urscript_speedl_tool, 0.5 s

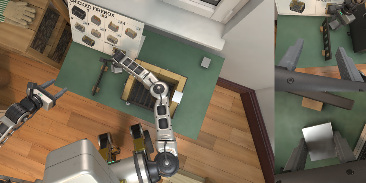R -142 1165 261, -19 98 -2, -13 0 99, 45. L -363 860 110, 40 72 57, 82 0 -57, 59. Base. Camera 1184, -1 100 10, 100 1 0

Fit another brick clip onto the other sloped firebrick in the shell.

speedl(in_tool([0.017, 0.001, -0.084, 0.00, 0.00, 0.00]), a=5) # right
rq_move(172) # right
speedl(in_tool([0.000, 0.000, 0.000, 0.00, 0.00, 0.00]), a=5) # left
rq_move(118) # left
set_base([0.000, 0.000, 0.000])
